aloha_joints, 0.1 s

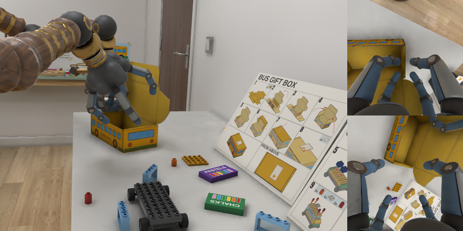R joints 85 60 -105 138 35 -66 70, 608 -244 167, 64 25 -73, 76 -32 56, 142, tips 0 -84 179, 77 0 179, 0 77 179, -75 0 179. L joints 26 62 -84 101 55 -105 30, 648 32 106, 9 12 -99, -77 64 1, 44, tips 0 31 179, 31 0 179, 0 -33 179, -33 0 179. Torso joints 323. Base. Camera 190 -1131 371, 53 82 -23, 84 -53 6
[0.452, 1.075, -1.469, 1.770, 0.967, -1.835, 0.526, 0.22, 0.000, 0.031, 0.179, 0.031, 0.000, 0.179, 0.000, -0.033, 0.179, -0.033, 0.000, 0.179, 1.486, 1.046, -1.841, 2.405, 0.610, -1.150, 1.221, 0.73, 0.000, -0.084, 0.179, 0.077, 0.000, 0.179, 0.000, 0.077, 0.179, -0.075, 0.000, 0.179, 0.323, 0.000, 0.000, 0.000]

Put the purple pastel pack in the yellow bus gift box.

[0.446, 1.094, -1.476, 1.762, 0.994, -1.834, 0.542, 0.18, 0.000, 0.026, 0.179, 0.025, 0.000, 0.179, 0.000, -0.028, 0.179, -0.028, 0.000, 0.179, 1.408, 1.107, -1.736, 2.281, 0.791, -1.246, 1.246, 0.63, 0.000, -0.075, 0.179, 0.065, 0.000, 0.179, 0.000, 0.065, 0.179, -0.063, 0.000, 0.179, 0.323, 0.000, 0.000, 0.000]
